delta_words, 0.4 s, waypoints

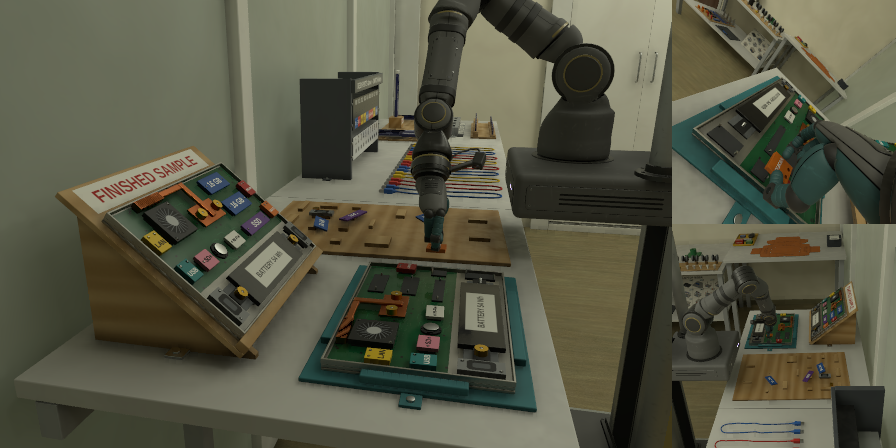R 159 306 845, 6 100 -2, -26 -1 -96, 11, tips 15 23 91, 14 55 92, 5 38 53. Base. Camera 1124, 0 30 95, 100 1 0

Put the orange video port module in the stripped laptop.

R right 4 down 21 near 8 tipaway 0 close 11t500509496i503490495m500500501 B500500500
